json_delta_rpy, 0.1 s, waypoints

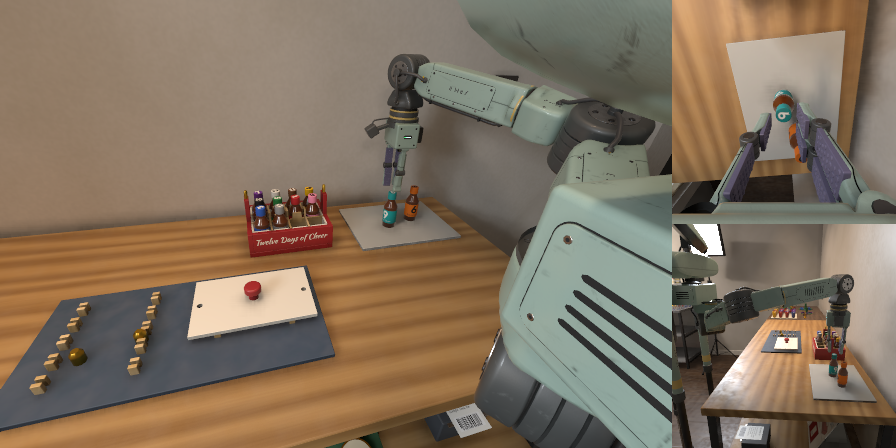R 786 -114 133, 0 0 -100, 100 -9 0, 30. Base. Camera 131 222 418, 83 -24 -50, -26 -97 3

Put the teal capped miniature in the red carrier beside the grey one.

{"arm": {"position": {"x": -0.2, "y": -0.1, "z": -25.6}, "rotation": {"roll": 0.0, "pitch": 0.4, "yaw": 0.0}}, "base": {"forward": -0.1, "left": 0.0, "turn_left": 0.0}}
